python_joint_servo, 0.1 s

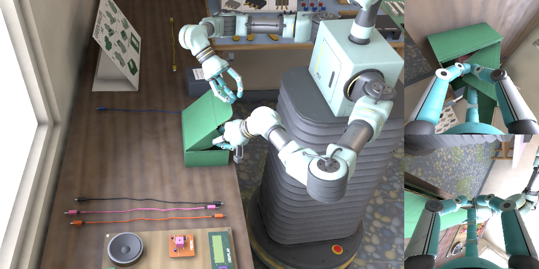R joints 84 22 -69 86 -83 103 116, 425 32 1035, -51 60 -62, 5 74 67, 20, tips 0 -18 146, 16 9 146, -15 9 147. L joints 91 51 -101 131 -142 59 102, 488 110 910, 48 -46 -75, 84 49 24, 3, tips 0 5 146, 6 -6 147, -14 -6 147. Torso joints 305. Base. Camera 720 1084 1892, -13 -71 -69, -99 15 3
right.servo_j([1.460, 0.392, -1.204, 1.510, -1.444, 1.798, 2.031])
right.gripper.move(0.020)
right.move_thumb(0.000, -0.018, 0.146)
right.move_index(0.016, 0.009, 0.146)
right.move_middle(-0.015, 0.009, 0.147)
left.servo_j([1.595, 0.893, -1.759, 2.282, -2.485, 1.034, 1.787])
left.gripper.move(0.003)
left.move_thumb(0.000, 0.005, 0.146)
left.move_index(0.006, -0.006, 0.147)
left.move_middle(-0.014, -0.006, 0.147)
torso.move(0.305)
base.move(0.000, 0.000, 0.000)

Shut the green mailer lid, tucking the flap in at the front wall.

right.servo_j([1.458, 0.395, -1.205, 1.511, -1.447, 1.796, 2.021])
right.gripper.move(0.022)
right.move_thumb(0.000, -0.020, 0.147)
right.move_middle(-0.015, 0.010, 0.147)
left.servo_j([1.596, 0.894, -1.759, 2.283, -2.482, 1.031, 1.785])
left.gripper.move(0.001)
left.move_thumb(0.000, 0.009, 0.146)
left.move_index(0.008, -0.005, 0.145)
left.move_middle(-0.011, -0.007, 0.145)
